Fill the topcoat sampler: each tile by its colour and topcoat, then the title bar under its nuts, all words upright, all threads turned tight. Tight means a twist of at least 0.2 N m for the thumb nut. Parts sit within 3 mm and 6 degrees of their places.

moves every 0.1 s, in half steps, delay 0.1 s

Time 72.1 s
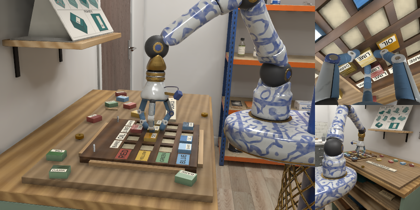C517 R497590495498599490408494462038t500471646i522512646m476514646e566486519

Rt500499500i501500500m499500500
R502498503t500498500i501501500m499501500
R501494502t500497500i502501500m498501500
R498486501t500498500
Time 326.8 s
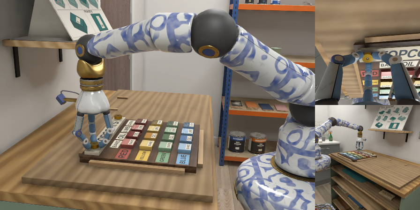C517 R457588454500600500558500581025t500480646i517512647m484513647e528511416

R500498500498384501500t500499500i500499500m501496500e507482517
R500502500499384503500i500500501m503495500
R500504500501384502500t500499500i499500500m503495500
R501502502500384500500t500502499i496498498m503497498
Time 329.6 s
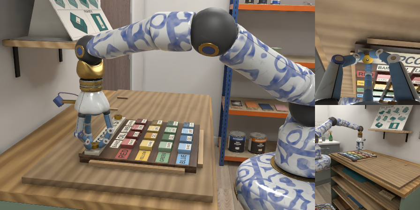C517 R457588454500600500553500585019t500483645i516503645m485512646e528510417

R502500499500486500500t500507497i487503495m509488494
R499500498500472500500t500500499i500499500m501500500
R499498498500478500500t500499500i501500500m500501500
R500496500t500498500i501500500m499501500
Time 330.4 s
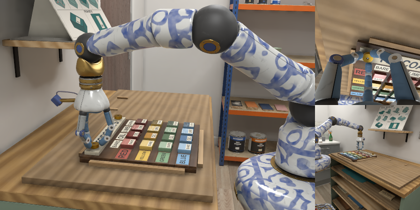C517 R457586454500600500541500591026t500479645i519505645m482514647e528509418

R518462502500504500500t500495501i503507501m496500500e518480491
R538444503500508500500t500496501i502505501m498500500e533464485
R567432504500512500500t500492501i506506501m494502500e554444481
R587432507500514500500t500488500i510507500m490505500e571432480
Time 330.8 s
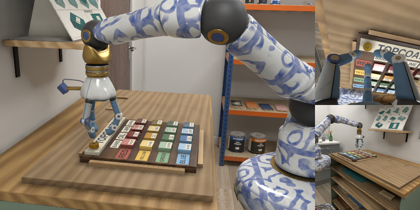C517 R463577455499600500544500590037t500473646i523513646m477514647e532504417

R591440507500514500500t500490500e572436481
R581452506501514497500
R554472505
R528490503501504497500
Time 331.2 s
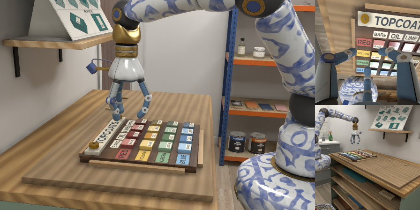C517 R481565456499600500553501585059t500463646i532519646m468519647e547491413

hold
R503500501
hold
hold
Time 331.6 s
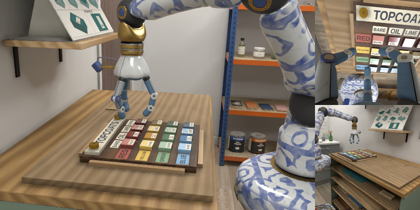C517 R483565456499600500554500584059t500462646i533519646m467519647e550489412

hold
hold
hold
hold
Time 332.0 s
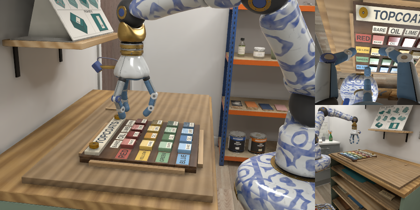C517 R483565456500600500554500584059t500462646i533519646m467519647e550489412

hold
hold
hold
hold
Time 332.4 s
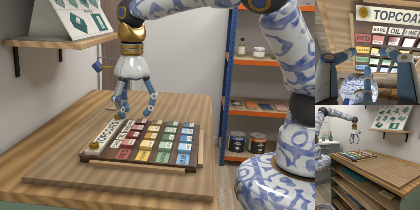C517 R483565456500600500554500584059t500462646i533519646m467519647e550489412

done
